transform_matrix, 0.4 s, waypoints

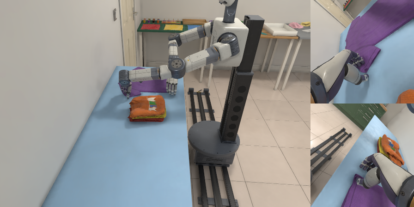R 382 167 17, 0 2 -100, 2 100 2, 34, tips 15 22 124, 21 71 125, 4 71 125, -13 71 122, -27 74 110. L 698 236 16, 7 -2 -100, -8 100 -2, 35, tips 15 -22 125, 21 -72 125, 4 -72 125, -12 -73 122, -28 -75 109. Base. Camera 428 1546 816, 5 -83 -55, -100 -7 1
right matrix: -1.000 0.016 0.000 0.382 0.016 1.000 0.019 0.167 0.000 0.019 -1.000 0.017; gripper: 0.034; thumb: 0.015 0.022 0.124; index: 0.021 0.071 0.125; middle: 0.004 0.071 0.125; ring: -0.013 0.071 0.122; little: -0.027 0.074 0.110
left matrix: -0.995 -0.079 0.065 0.698 -0.080 0.997 -0.019 0.236 -0.063 -0.024 -0.998 0.016; gripper: 0.035; thumb: 0.015 -0.022 0.125; index: 0.021 -0.072 0.125; middle: 0.004 -0.072 0.125; ring: -0.012 -0.073 0.122; little: -0.028 -0.075 0.109
base: 0.000 0.000 0.000

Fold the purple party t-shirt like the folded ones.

right matrix: -1.000 0.017 0.000 0.383 0.017 1.000 0.019 0.169 0.000 0.019 -1.000 0.022; thumb: 0.016 0.023 0.125; ring: -0.013 0.072 0.121
left matrix: -0.996 -0.071 0.058 0.698 -0.071 0.997 -0.001 0.235 -0.057 -0.005 -0.998 0.015; thumb: 0.016 -0.022 0.124
